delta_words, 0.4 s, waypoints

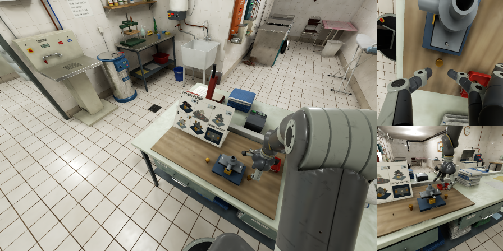R 363 747 369, 1 100 2, 36 -2 93, 36, tips 0 -31 176, 30 123 158, 0 28 178, -30 121 160. Camera 874, 0 72 69, 100 0 0

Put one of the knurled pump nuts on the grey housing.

R right 3 down 36 near 2 tipaway 1 cw 10t500500500i500502498m500500500r500504496
